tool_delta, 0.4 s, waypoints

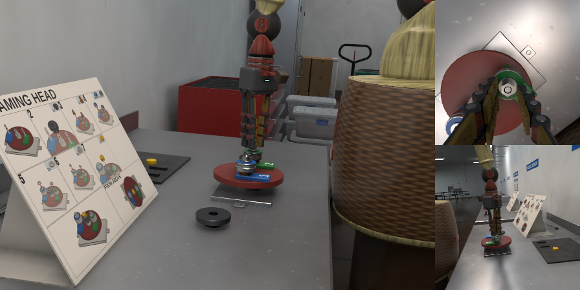R 106 253 1141, -1 100 0, 81 1 59, 26. Camera 373, 1 23 97, 100 -5 0

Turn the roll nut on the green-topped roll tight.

R501503500500500393500
